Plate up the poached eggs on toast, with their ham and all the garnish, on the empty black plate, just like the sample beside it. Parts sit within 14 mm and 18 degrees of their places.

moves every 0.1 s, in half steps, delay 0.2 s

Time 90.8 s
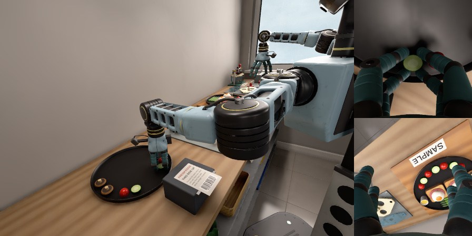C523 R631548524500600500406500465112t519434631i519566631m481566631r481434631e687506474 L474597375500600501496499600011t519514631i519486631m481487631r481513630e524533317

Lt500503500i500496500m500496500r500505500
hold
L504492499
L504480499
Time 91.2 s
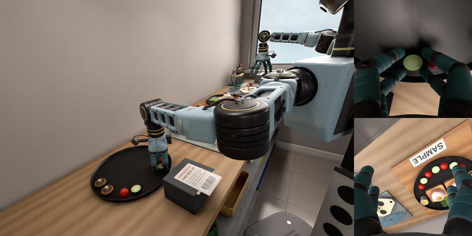C523 R631548524500600500406500465112t519434631i519566631m481566631r481434631e687506474 L474597375500600501496499600024t519520631i519480631m481480631r481520631e524533317

L504470499
L502464500
L502470500
Re498500502 L502482500e498506502
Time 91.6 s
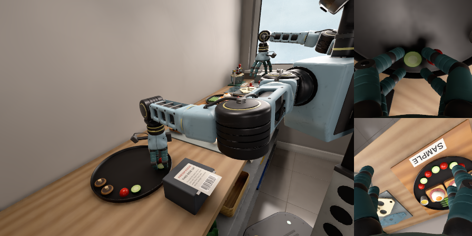C523 R631548524500600500406500465112t519434631i519566631m481566631r481434631e687506474 L474594375500600501496499600024t519520631i519480631m481480631r481520631e524533316

hold
hold
hold
hold
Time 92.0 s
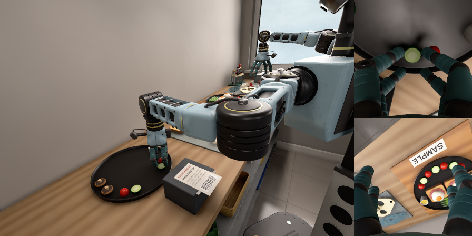C523 R631548524500600500406500465112t519434631i519566631m481566631r481434631e687506474 L474591375500600501496499600024t519520631i519480631m481480631r481520631e524534316

Lt500504501i500496501m500496501r500504501
Lt500523504i500477504m500477504r500523504
Lt500549498i500453498m500452498r500547498
Lt500559487i500437486m500437486r500562486
Lt500549480i500446479m500445479r500554479
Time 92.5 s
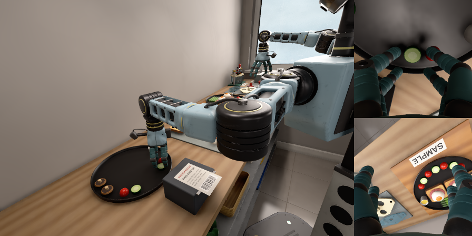C523 R631548524500600500406500465112t519434631i519566631m481566631r481434631e687506474 L474591375500600501496499600067t519543635i519460634m481461634r481540634e524534317

Lt500529482i500466481m500466481r500534481
Lr500516488
hold
hold
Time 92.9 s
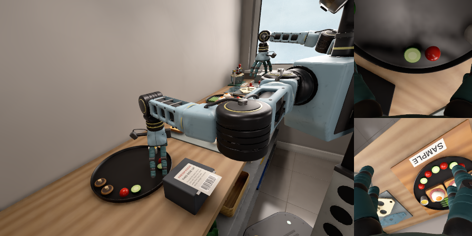C523 R631548524500600500406500465112t519434631i519566631m481566631r481434631e687506474 L474591375500600501496499600111t519593614i519408615m481408615r481591615e524534317

L508492511t500487508i500512507m500512507r500487508
L515486526498504502500t500487509i500513508m500513508
L526478552499508504500t500487508r500487508
L537472576499514506500t500489507i500512507m500510506r500489507
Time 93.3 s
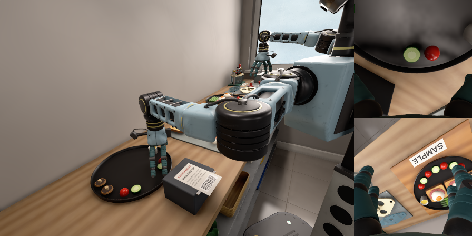C523 R631548524500600500406500465112t519434631i519566631m481566631r481434631e687506474 L475591377500600500496500600111t519584620i519414619m481414619r481584620e524533317

L550474598500516508500t500493504i500505503m500509506r500494504
L556478611502518510500t500496503i500505504m500506504r500495503
L560486619502520510500i500504503m500505503e446500559
L561492625502522510500t500499501i500502501r500497502e441502573
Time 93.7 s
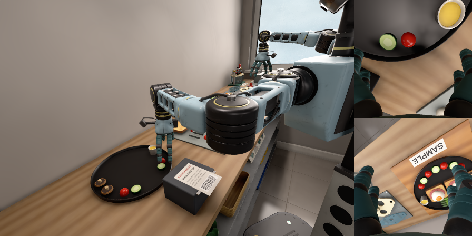C523 R631548524500600500406500465112t519434631i519566631m481566631r481434631e687506474 L482587392495600500505500600111t519574626i519423624m481424626r481574626e518532323

L563496626502522510500i500503502r500499501e440502587
L564498628502522510500e443500597
L566500628504522509500
L566500628504522509500
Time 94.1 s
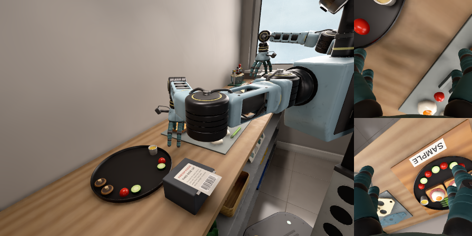C523 R631548524500600500406500465112t519434631i519566631m481566631r481434631e687506474 L492586413489599501517501598111t519573627i519426627m481427627r481573627e508532336

L564498628504522511500
L564498628504522511500
L564498628506522511500
L564498628506522509500e491496632
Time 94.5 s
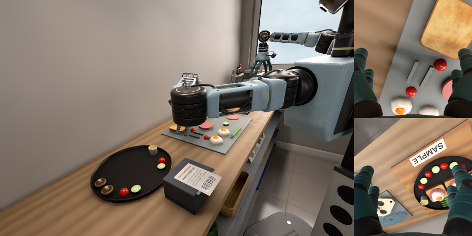C523 R631548524500600500406500465112t519434631i519566631m481566631r481434631e687506474 L503586435483599504530501595111t519573627i519427627m481427627r481573627e501533357

L564498628506522509500e502494634
L564498628506522509500e511496632
L564500628506522511500e525500630
L562498629508522511500e534498624
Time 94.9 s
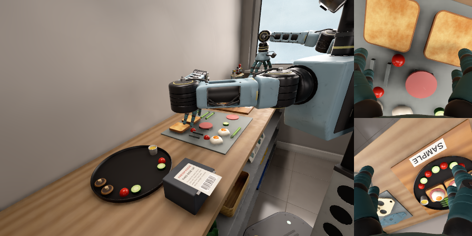C523 R631548524500600500406500465112t519434631i519566631m481566631r481434631e687506474 L514586457479597509542501591111t519573627i519427627m481427627r481573627e501532379

L561498625508522511500
L558500621508522509500
L555502614508520509500
L548502603507518507500
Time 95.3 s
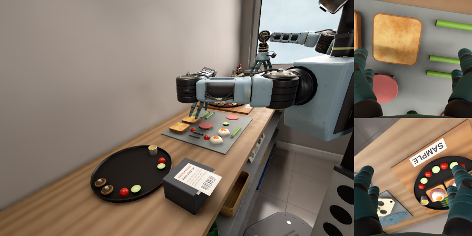C523 R631548524500600500406500465112t519434631i519566631m481566631r481434631e687506474 L524586479475596514553501585111t519573627i519427627m481427627r481573627e508532400

L538502580507514507500
L525502556505510505500
L512502530
hold
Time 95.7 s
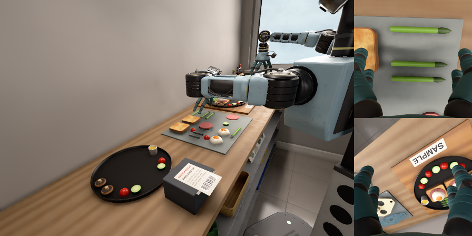C523 R631548524500600500406500465112t519434631i519566631m481566631r481434631e687506474 L532587494473594520560501580111t519573627i519427627m481427627r481573627e516532413

hold
hold
hold
hold
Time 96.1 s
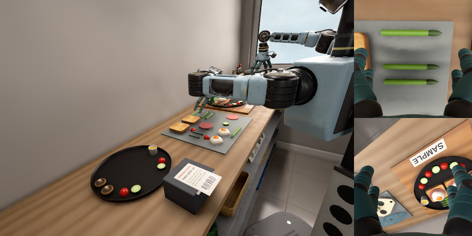C523 R631548524500600500406500465112t519434631i519566631m481566631r481434631e687506474 L532587496473594520561501579111t519573627i519427627m481427627r481573627e517532414

hold
L499498496
hold
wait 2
L500508498
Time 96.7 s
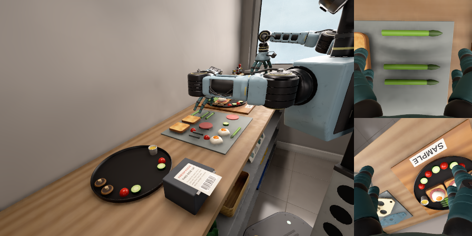C523 R631548524500600500406500465112t519434631i519566631m481566631r481434631e687506474 L532587496473594521561501579111t519573627i519427627m481427627r481573627e517532414

L500518498500502500500
L499532496
L499540496502502498500
L499540496
L502532498
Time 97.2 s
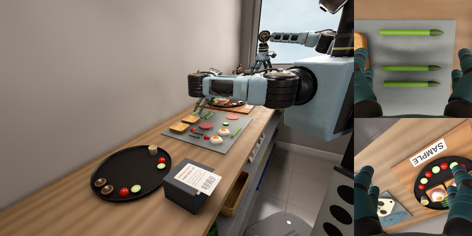C523 R631548524500600500406500465112t519434631i519566631m481566631r481434631e687506474 L532590496473594521562501579111t519573627i519427627m481427627r481573627e517534413

L502518498
hold
hold
hold
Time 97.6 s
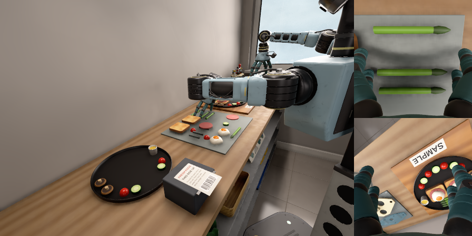C523 R631548524500600500406500465112t519434631i519566631m481566631r481434631e687506474 L532596496474594521562500579111t519573627i519427627m481427627r481573627e517536413

Lt500494503i500506503m500505503r500494503
hold
Lt500494503m500505503
Lt500499500i500501500m500502500r500499500
Lt500498501i500504502m500504502r500496502
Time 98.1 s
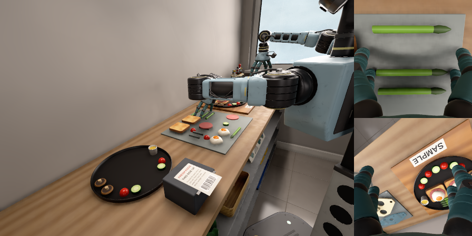C523 R631548524500600500406500465112t519434631i519566631m481566631r481434631e687506474 L532596496474594521562499578111t519568630i519431630m481431629r481568630e517536413

hold
Lt500497501i500504502m500505502r500495502
Lt500499500i500501500m500503501r500498501
Li500499500m500503501
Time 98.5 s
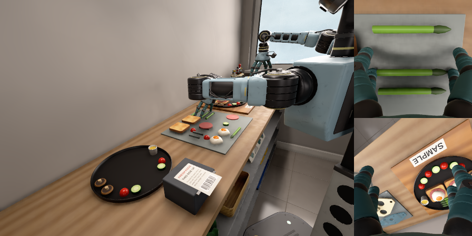C523 R631548524500600500406500465112t519434631i519566631m481566631r481434631e687506474 L532596496474594521562499578111t519566631i519435631m481432630r481567630e517536413

Lr500498501
Lm500504502r500497501
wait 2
L500486498m500505502r500496501
L497472496
L487450486
L472436473m500505502r500496502
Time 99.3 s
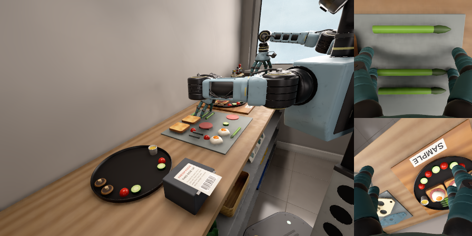C523 R631548524500600500406500465112t519434631i519566631m481566631r481434631e687506474 L532595496474594521562500578111t519565631i519434631m481433631r481567630e517536413

L447442447
L425462427
L407482410m500505501r500495502
L400494403
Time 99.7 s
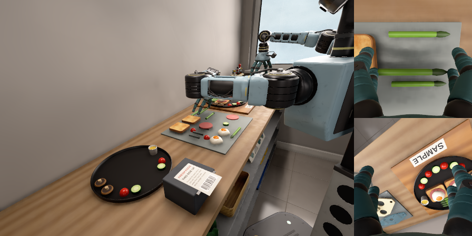C523 R631548524500600500406500465112t519434631i519566631m481566631r481434631e687506474 L526586491474594522562499578111t519565631i519434631m481434631r481567631e511532405

L395498402r500494502
L397500400
L397500402498498502500
L397500402r500494502
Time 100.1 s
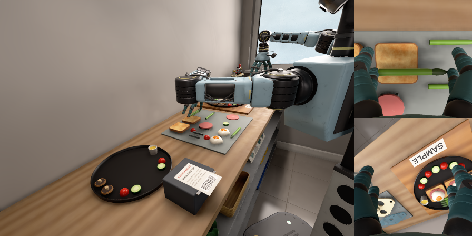C523 R631548524500600500406500465112t519434631i519566631m481566631r481434631e687506474 L509584475474594522562499578111t519565631i519434631m481435631r481567631e503532386

L397498402m500505502
L397498402r500494502
L397498402
L399500401
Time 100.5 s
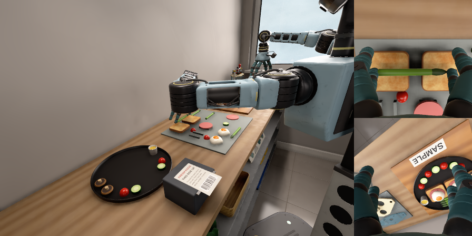C523 R631548524500600500406500465112t519434631i519566631m481566631r481434631e687506474 L491584459473594522562499579111t519565631i519434631m481434631r481566631e500533368

L399500401r500494502
L400498403
L400496403
L400498403
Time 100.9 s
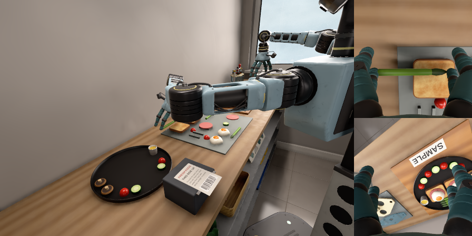C523 R631548524500600500406500465112t519434631i519566631m481566631r481434631e687506474 L473585442473594522562499579111t519565631i519434631m481434631r481566631e502533353

L399498401m500505503
L400498403r500494502
L398496404
L400498403m500506502e503504485
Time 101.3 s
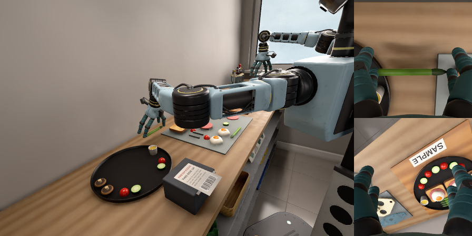C523 R631548524500600500406500465112t519434631i519566631m481566631r481434631e687506474 L453585424474594522562499579111t519565631i519434631m481434631r481566631e505532345

L399498401m500505501e501504494
L402500403e497504505
L405506409m500506501e493502516
L415518419m500506502
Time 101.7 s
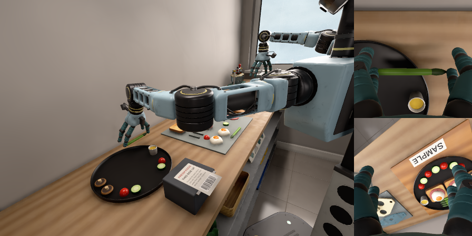C523 R631548524500600500406500465112t519434631i519566631m481566631r481434631e687507474 L437585410474594522562499579111t519565631i519434631m481434631r481565631e505532343

L437538437
L459552459
L479554478
L492544491
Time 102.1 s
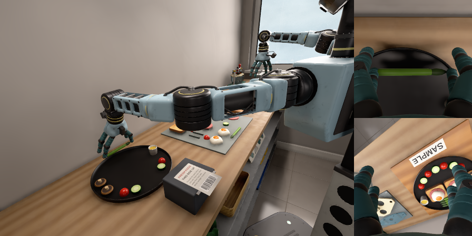C523 R631548524500600500406500465112t519434631i519566631m481566631r481434631e687507474 L423589397474594522562499579111t519565631i519434631m481434631r481565631e504533347

L499528496
hold
L504502499m500506502
hold
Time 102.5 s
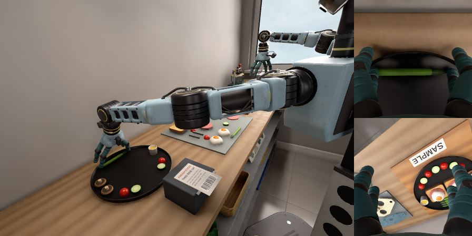C523 R631548524500600500406500465112t519434631i519566631m481566631r481434631e687507474 L421596395473594521562500579111t519565631i519434631m481434631r481566631e503534348

hold
hold
hold
hold
L504496501
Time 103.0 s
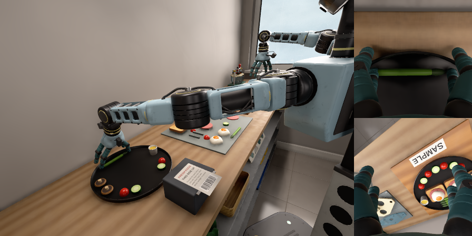C523 R631548524500600500406500465112t519434631i519566631m481566631r481434631e687507474 L421596395473594521562500579111t519565631i519434631m481434631r481566631e503534348

hold
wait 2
Lt500506498i500495497m500500499r500499500
Lt500507497i500494496m500498498r500502498
Lm500497498r500503498
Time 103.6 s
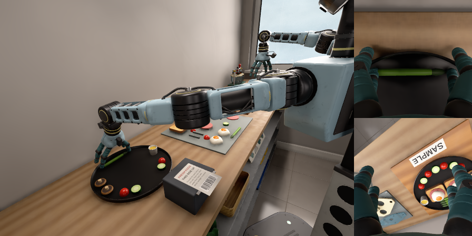C523 R631548524500600500406500465112t519434631i519566631m481566631r481434631e687507474 L421596395473594521562500579111t519566630i519433631m481434631r481566631e503534348

Lm500497498r500504498
Lm500496498r500504498
Lr500504499
L504496499
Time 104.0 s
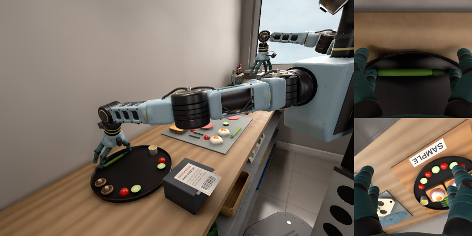C523 R631548524500600500406500465112t519434631i519566631m481566631r481434631e687507474 L421596395473594521562500579111t519572628i519428628m481431628r481569629e503534348

L504484499
L506470501m500499500
L514448511
L528436527
L549442554
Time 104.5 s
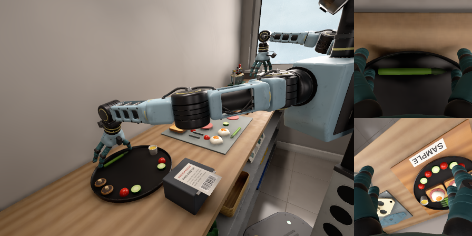C523 R631548524500600500406500465112t519434631i519566631m481566631r481434631e687507474 L421594396473594521561500579111t519572628i519428627m481428628r481572628e504533347

L568462576
L583480594
L591492602500500500500
L594496606
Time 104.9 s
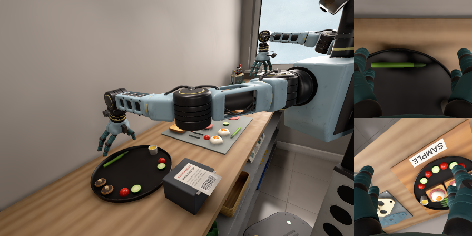C523 R631548524500600500406500465112t519434631i519566631m481566631r481434631e687507474 L430585405472594521561500579111t519572628i519428627m481428628r481572628e505532345

L594498608
L594498606
L594498606
L594500606
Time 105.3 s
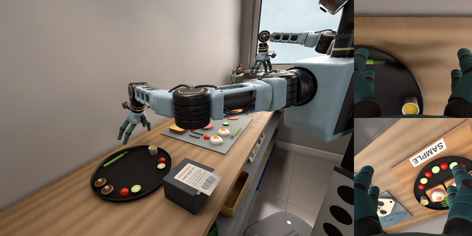C523 R631548524500600500406500465112t519434631i519566631m481566631r481434631e687507474 L445585423472594521561501579111t519572628i519428627m481428628r481572628e503533348

L594500606
L594498606
Re496500501 L594496606e489502580
L594498606
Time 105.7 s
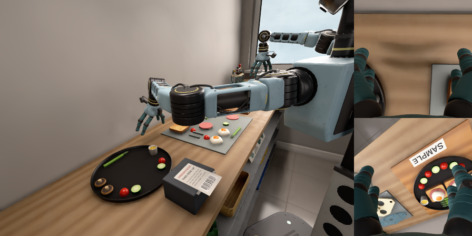C523 R631548524500600500406500465112t519434631i519566631m481566631r481434631e687507474 L461585441472594521561501579111t519572628i519428627m481428628r481572628e501534358

L594496604
L594498604
L594498604
L594498606
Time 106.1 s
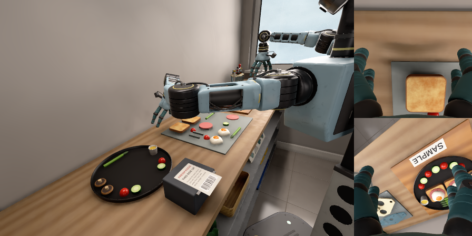C523 R631548524500600500406500465112t519434631i519566631m481566631r481434631e687506474 L477585459472594521561501579111t519572628i519428627m481428628r481572628e500534373

L594498606
L594498606
L594498604
L591500602
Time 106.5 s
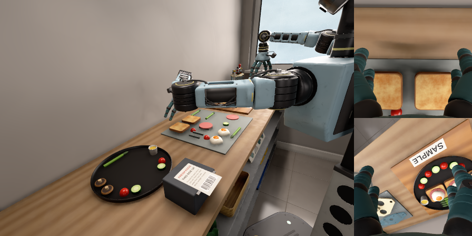C523 R631548524500600500406500465112t519434631i519566631m481566631r481434631e687506474 L493585477473594520561501579111t519572628i519428627m481428628r481572628e504535392

L589502599
L583506592
L575508581
L559508562
